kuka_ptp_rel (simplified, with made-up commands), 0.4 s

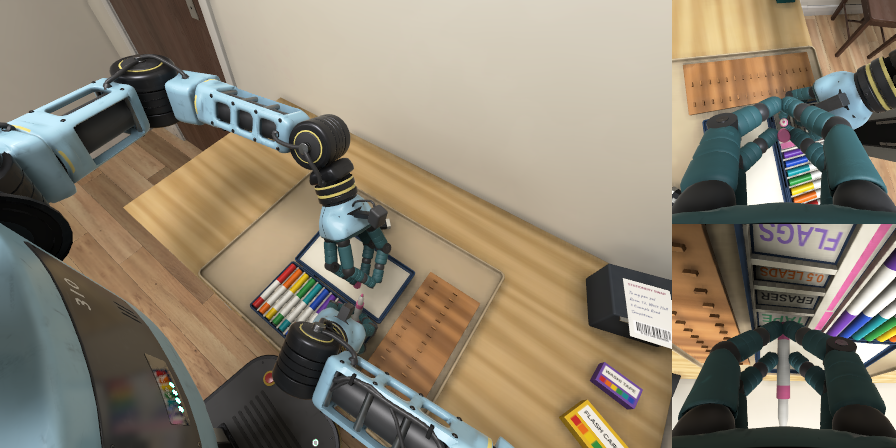R joints 72 36 -111 135 24 -80 4, 349 -52 835, 49 15 -86, -29 96 0, 0, tips 19 -8 130, 19 6 130, -19 12 131, -19 -13 132. L joints 78 37 -86 109 -75 58 -117, 391 -36 960, -17 -62 -77, -98 7 16, 0, tips 19 4 131, 19 -9 131, -19 -13 131, -19 13 131. Torso joints 692. Base. Camera 225 -176 1431, 35 43 -83, 75 -67 -3

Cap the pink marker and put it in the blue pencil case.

R: PTP_REL {A1 0.00, A2 0.06, A3 -0.01, A4 0.01, A5 -0.01, A6 0.05, A7 -0.02}
L: PTP_REL {A1 0.55, A2 -2.41, A3 -0.32, A4 -1.42, A5 -0.38, A6 0.42, A7 1.52}
